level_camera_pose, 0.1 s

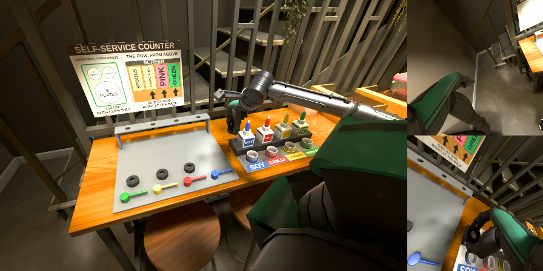R 113 360 538, 0 100 0, -16 0 99, 35, tips 15 21 124, 23 71 125, 6 71 125, -9 41 58, -21 41 53. L -492 -13 -126, 0 100 0, 71 0 -71, 96, tips 15 12 123, 21 -106 124, 4 -106 125, -13 -107 122, -28 -104 102. Base. Head -45 36. Camera 524, 0 59 81, 100 -1 0
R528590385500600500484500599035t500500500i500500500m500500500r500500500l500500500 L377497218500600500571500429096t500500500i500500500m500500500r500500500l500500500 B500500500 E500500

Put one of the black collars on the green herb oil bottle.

R539585390500600500486500599020t501515497i499494499m500492498r499501498l500501498 L377497219
